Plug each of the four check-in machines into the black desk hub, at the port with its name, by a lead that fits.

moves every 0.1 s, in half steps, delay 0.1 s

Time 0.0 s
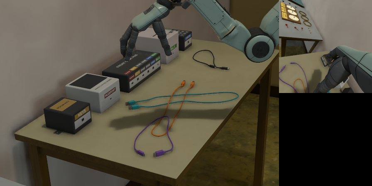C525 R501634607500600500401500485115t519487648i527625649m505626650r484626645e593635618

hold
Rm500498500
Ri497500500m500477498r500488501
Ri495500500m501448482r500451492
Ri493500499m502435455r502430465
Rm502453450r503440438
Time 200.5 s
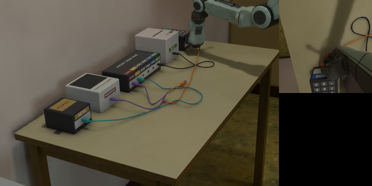C525 R560691808471546584509589454000t527557644i528583651m507549577r487545571e625636708

R497498503
Rt501506498
Rt502511496
Rt502515494
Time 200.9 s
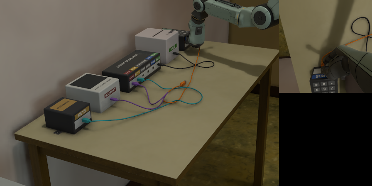C525 R560691808471546584508589455000t527559644i528584651m507549577r487545571e625636708

Rt502517493
Rt501516492
Rt501513493
hold
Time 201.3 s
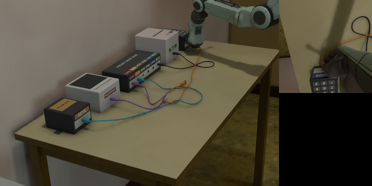C525 R559691808471546584508589455000t528565642i528588652m507549577r487545571e625636708

hold
hold
R495502506504500499500
R492502509
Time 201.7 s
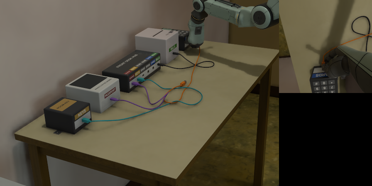C525 R559691809471545585509589456000t529567641i528589652m507549577r487545571e625636708

R494500508496500501500
R498500507491500505500
R497502503504500499500
R494504500518500491500
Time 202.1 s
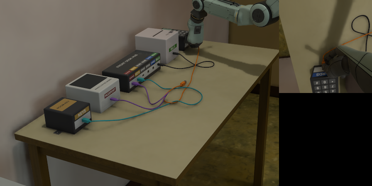C525 R559690810471546584507588454000t529567641i528589652m507549577r487545571e624634710

R494502500511500495500
R497500503497500503500
R501500504493500504500
R504500501
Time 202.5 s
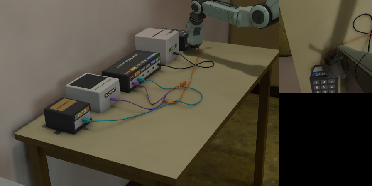C525 R558691809472544585510590457000t530567641i528589652m507549577r487545571e624635709

hold
hold
hold
hold
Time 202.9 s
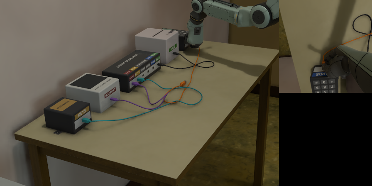C525 R558690809472544585509590457000t529567641i528589652m507549577r487545571e624636708

hold
hold
hold
hold
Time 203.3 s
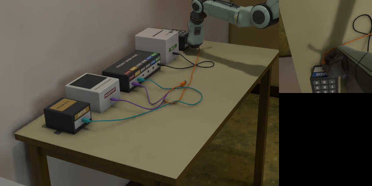C525 R559691809472544585509590457000t529567641i528589652m507549577r487545571e624636708

hold
hold
hold
R499500502
R497500503
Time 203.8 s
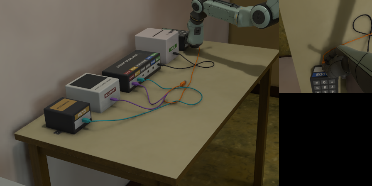C525 R559691809472544585509590457000t529567641i528589652m507549577r487545571e624635708

R495498506
R494498508
R496498509495500504500
R496498509492500507500
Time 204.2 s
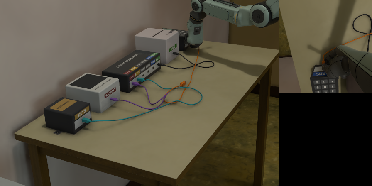C525 R558690810472544585509589456000t529568640i528590652m507549577r487545571e624635709

R493500504504500499500
R490502501518498491500
R492502502511498495500
R495498506497500503500
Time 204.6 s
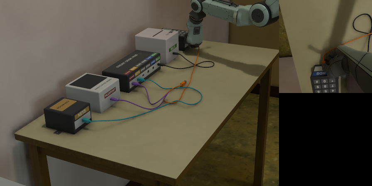C525 R558690810473543586511590459000t529568640i528590652m507549577r487545571e623635709

R499498504493500506500
R502500501
hold
hold
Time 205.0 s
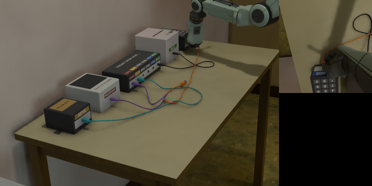C525 R558690810472544585509590456000t529568640i528590652m507549577r487545571e624635709

Rt500486506i500499500
Rt500465512i500499500
Rt501459512i500501500
Rt499469507i500501500
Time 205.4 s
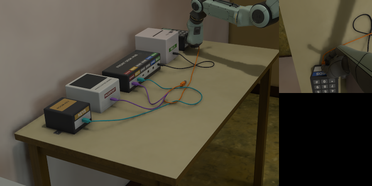C525 R558690810471544585509590457000t529556646i528589652m507549577r487545571e624635709

Rt494477503
Rt487490501
Rt482503498
Rt480511496
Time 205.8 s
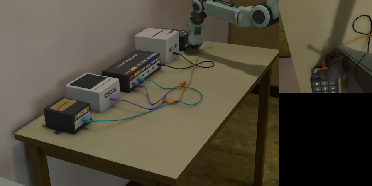C525 R559691809472545585509589456012t533538651i528590652m507549577r487545571e624635709

Rt480518494i500499500
Rt483523491
Rt491521490i500498500
Rt498515493i500496500
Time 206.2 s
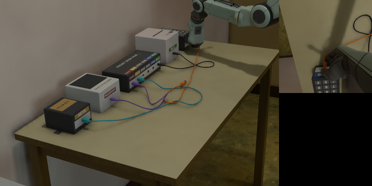C525 R560690810472544585509590457000t520556645i528591652m507549577r487545571e624635709

Rt509502500i500496500
Rt511491505
Rt512481508i499496499
R501500502t514473508
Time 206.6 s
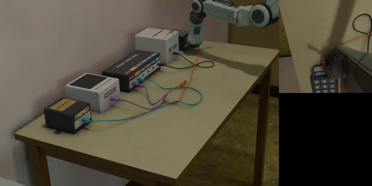C525 R558690810471544585509590457000t526560644i528588652m507549577r487545571e624635709

Rt508479506i499500499
R504498501495502504500t501482504i499502500
R510498499484502511500t490493502i500504500
R514498498478502517500t481504499i501504501
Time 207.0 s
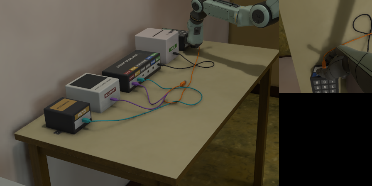C525 R559691810472545584508589455010t537539650i527589651m507549577r487545571e624635709

R513498496476502517500t481517495i502502501
R513502494476502517500t482522492i501499500
R513502494476502517500t495519493
R513504494476502517500t506501500i499500499
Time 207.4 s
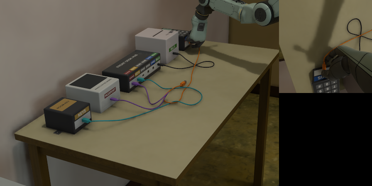C525 R562691808466556575494579438000t514555645i528591652m507549577r487545571e629634714

R515502496476502517500t511493504
R514502498481500512500t509491504i499502499
Rt505494502
R499500498498500501500i500501499
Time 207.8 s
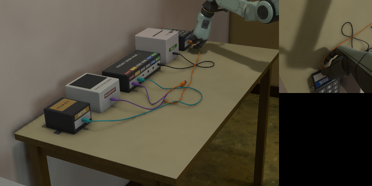C525 R564692807460563567485568428000t524551648i527591651m507549577r487545571e632633717

hold
hold
Rt502509497i500496500
Rt502513495i500491501
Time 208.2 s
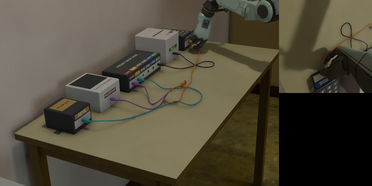C525 R564692807460563567485567427003t525548648i527592650m507549577r487545571e632633718

Rt502512495i500491501
Ri500490500
R500500500t501507496i500491499
Rt502507496i500487498
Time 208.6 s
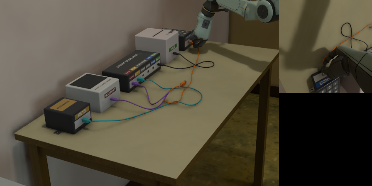C525 R564692807460563567485567427000t528560644i527584651m507549577r487545571e632633718

Rt502508495i500485497
Rt502509494i500485496
Rt502511493
Rt501514492
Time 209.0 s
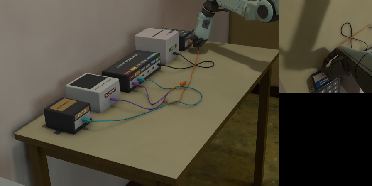C525 R564692807460563567485567427000t528559643i528579651m507549577r487545571e632633718

Rt502517492
hold
hold
hold
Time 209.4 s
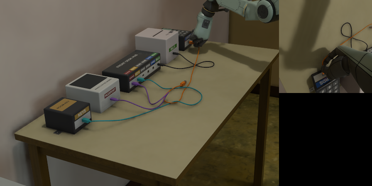C525 R564692807460563567485567428000t528560643i528580651m507549577r487545571e632633718

R497502505
R496502507
R493502510
R488502510
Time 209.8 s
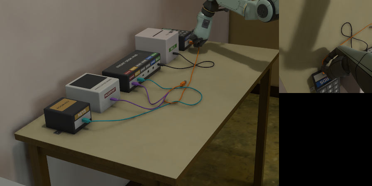C525 R564691808460563567485567428000t528561643i528581651m507549577r487545571e632632718

R486500510t504513493
R484500511t505512494
R483498513t505510494
R484498515t505509495i498483496
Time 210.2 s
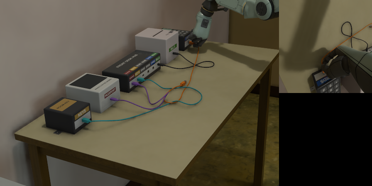C525 R564692809461564566486567427000t530564642i529583651m507549577r487545571e631631720

R480498516
R478498517t505510494i497483496
hold
R480498518504500505500
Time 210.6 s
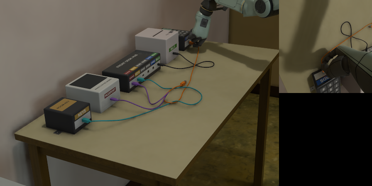C525 R563691809461565566487566426000t532565641i530584651m507549577r487545571e630629721

hold
R480500516
R480500516502500508500
R481500520491500513500
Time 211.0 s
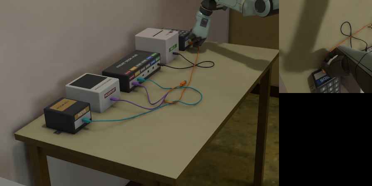C525 R563691809461565565487566426000t534569638i531585651m507549577r487545571e630628722

R481498522484502517500
R478500519500502508500
R474500512524500495500
R473498508535500490500t498503498
